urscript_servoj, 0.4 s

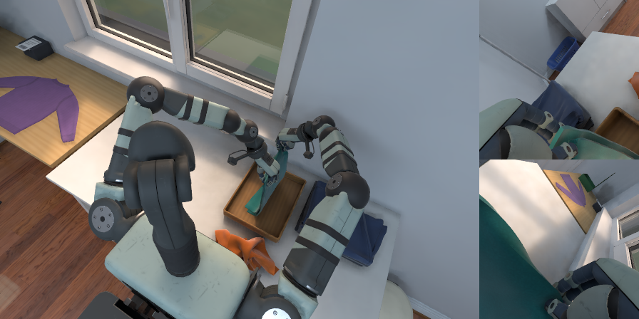R joints 118 7 33 60 -7 -53 -77, 603 -21 254, 7 0 -100, 1 100 0, 0, tips 15 42 100, 19 50 106, 4 48 105, -11 42 102. L joints 130 18 48 103 12 -29 -77, 446 -23 253, 1 0 -100, 0 100 0, 1, tips 16 -37 102, 18 -52 106, 6 -49 105, -11 -44 103. Torso joints 748. Base. Camera -53 -147 1028, 55 25 -80, 49 -87 7
servoj([2.0676, 0.1214, 0.5694, 1.0535, -0.1215, -0.9237, -1.3384]) # right
rq_move(255) # right
set_thumb([0.015, 0.042, 0.100]) # right
set_index([0.019, 0.050, 0.106]) # right
set_middle([0.004, 0.048, 0.105]) # right
set_ring([-0.011, 0.042, 0.102]) # right
servoj([2.2754, 0.3082, 0.8391, 1.8056, 0.2072, -0.5064, -1.3406]) # left
rq_move(251) # left
set_thumb([0.016, -0.037, 0.102]) # left
set_index([0.018, -0.052, 0.106]) # left
set_middle([0.006, -0.049, 0.105]) # left
set_ring([-0.011, -0.044, 0.103]) # left
set_torso([0.748])
set_base([0.000, 0.000, 0.0000])

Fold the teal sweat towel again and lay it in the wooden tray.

servoj([2.0929, 0.0417, 0.6255, 0.9493, -0.0929, -0.9990, -1.2609]) # right
set_thumb([0.019, 0.069, 0.080]) # right
set_index([0.016, 0.023, 0.092]) # right
set_middle([0.004, 0.035, 0.098]) # right
servoj([2.3834, 0.4059, 0.8118, 1.8347, 0.2249, -0.6189, -1.3565]) # left
rq_move(255) # left
set_thumb([0.019, -0.069, 0.079]) # left
set_index([0.016, -0.022, 0.091]) # left
set_middle([0.004, -0.036, 0.098]) # left
set_ring([-0.011, -0.043, 0.102]) # left
set_base([0.000, 0.000, 0.0001])
